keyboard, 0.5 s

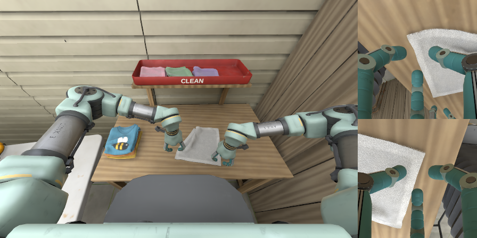R 226 625 268, -1 100 -1, -41 -1 -91, 34, tips 0 -25 147, 22 13 146, -22 12 147. L -21 587 319, 6 100 1, -5 0 100, 35, tips 0 26 147, 22 -13 147, -22 -13 146. Base. Head 0 48. Camera 701, 0 75 67, 100 0 0

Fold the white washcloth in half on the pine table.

R> d3 f5 L> d7 f23 s4 q1 j1
